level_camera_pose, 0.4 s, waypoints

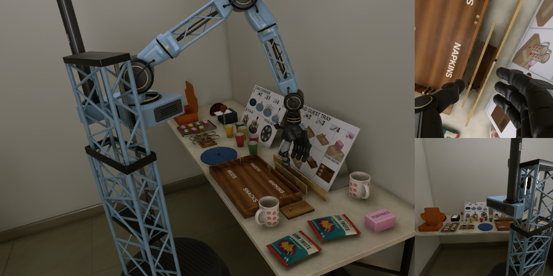R 308 701 1254, -1 100 0, 78 1 62, 57, tips 0 -49 176, 30 32 178, 0 32 178, -30 32 178. Base. Camera 822, -5 40 91, 99 12 0
R577675564499600500578501562057t500500500i500500500m500500500r500500500 B500500500

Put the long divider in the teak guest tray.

R580679565499600501594501535027t500519500i500488500m500488500r500488500
